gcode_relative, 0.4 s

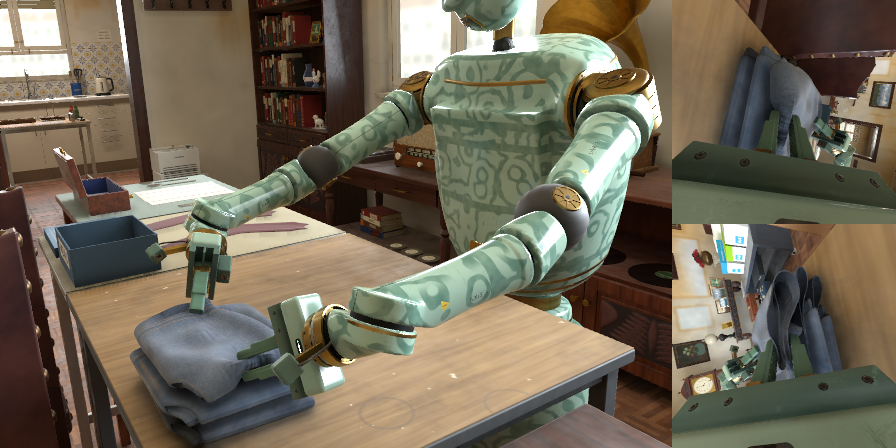R 750 -5 83, 44 78 -45, -1 -50 -87, 19. L 745 187 79, 42 -78 -46, -1 -51 86, 16. Base. Camera 995 824 443, -50 -82 -27, -85 53 -4

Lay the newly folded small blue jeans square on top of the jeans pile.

T1 G91 G1 X-0.2 Y2.4 Z5.2 A0.0 B0.0 C0.0 S29.4
T2 G91 G1 X0.4 Y-2.4 Z5.2 A0.0 B0.0 C0.0 S43.9
